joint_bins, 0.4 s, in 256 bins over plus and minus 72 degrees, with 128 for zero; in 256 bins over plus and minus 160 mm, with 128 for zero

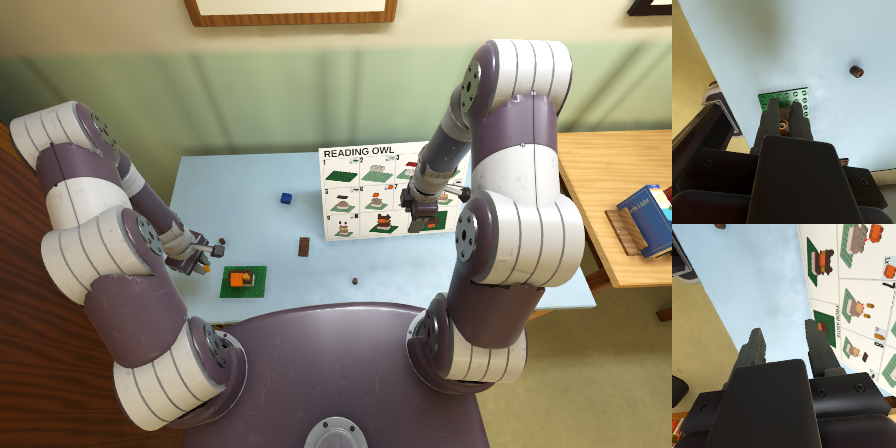R joints 9 27 30 107 1 16 -95, 388 -241 214, 0 0 -100, 100 -9 0, 49. L joints 23 55 12 115 7 -2 34, 355 318 114, 1 1 -100, 91 -42 0, 15. Torso joints 786. Base. Camera 8 -6 923, 48 -5 -88, -10 -99 0

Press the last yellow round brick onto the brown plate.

128 126 130 127 128 129 128 133 116 127 132 137 120 115 176 0 126 128 128 128
